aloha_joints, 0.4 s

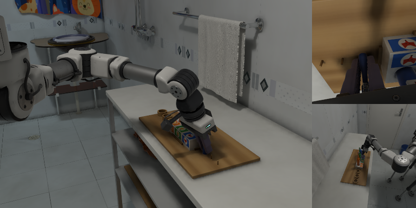R joints -36 88 95 118 113 80 110, 707 -191 32, 33 -9 -94, 26 97 0, 13. Torso joints 641. Camera 16 -715 507, 64 68 -36, 71 -70 -4
[-0.621, 1.531, 1.653, 2.061, 1.971, 1.388, 1.917, 0.12, 0.641]

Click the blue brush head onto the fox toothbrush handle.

[-0.624, 1.581, 1.585, 2.067, 1.894, 1.423, 1.929, 0.07, 0.641]
